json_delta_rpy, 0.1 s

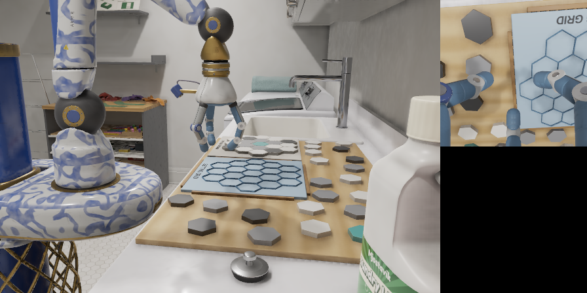R 381 7 137, 0 1 -100, 56 83 1, 53, tips 0 -34 146, 30 17 146, -30 17 146. Base. Camera 526 -784 328, -16 96 -24, 99 17 0

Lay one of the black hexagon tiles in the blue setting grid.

{"arm": {"position": {"x": 12.7, "y": -14.2, "z": -10.4}, "rotation": {"roll": 0.0, "pitch": 0.0, "yaw": -0.6}, "grip": 0.33, "thumb": {"thumb_x": 0.0, "thumb_y": -1.9, "thumb_z": 0.8}, "index": {"index_x": 2.6, "index_y": 1.4, "index_z": 1.5}, "middle": {"middle_x": -2.6, "middle_y": 1.4, "middle_z": 1.5}}}
